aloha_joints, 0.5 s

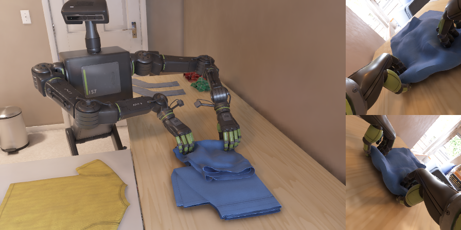R joints 75 -14 -95 83 24 -84 89, 453 220 802, 24 5 -97, 94 22 25, 32, tips 15 21 125, 21 69 126, 4 69 125, -13 66 122, -28 66 109. L joints 58 79 -71 104 70 -33 15, 508 374 801, 17 -5 -98, -94 27 -18, 37, tips 14 -13 124, 21 -67 126, 4 -64 126, -12 -65 122, -28 -67 109. Torso joints 309. Base. Camera 1350 -303 1423, -81 42 -41, 47 88 -2
[1.013, 1.376, -1.235, 1.811, 1.215, -0.577, 0.270, 0.39, 0.014, -0.013, 0.124, 0.021, -0.067, 0.126, 0.004, -0.064, 0.126, -0.012, -0.065, 0.122, -0.028, -0.067, 0.109, 1.310, -0.249, -1.665, 1.440, 0.424, -1.463, 1.559, 0.34, 0.015, 0.021, 0.125, 0.021, 0.069, 0.126, 0.004, 0.069, 0.125, -0.013, 0.066, 0.122, -0.028, 0.066, 0.109, 0.309, 0.000, 0.000, 0.000]

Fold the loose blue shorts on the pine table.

[0.963, 1.390, -1.237, 1.820, 1.117, -0.442, 0.347, 0.15, 0.015, -0.025, 0.124, 0.021, -0.054, 0.126, 0.004, -0.053, 0.125, -0.012, -0.054, 0.122, -0.028, -0.057, 0.109, 1.300, -0.248, -1.703, 1.444, 0.339, -1.456, 1.610, 0.13, 0.015, 0.032, 0.124, 0.021, 0.057, 0.126, 0.004, 0.060, 0.125, -0.013, 0.055, 0.121, -0.028, 0.056, 0.109, 0.309, 0.000, 0.000, 0.000]
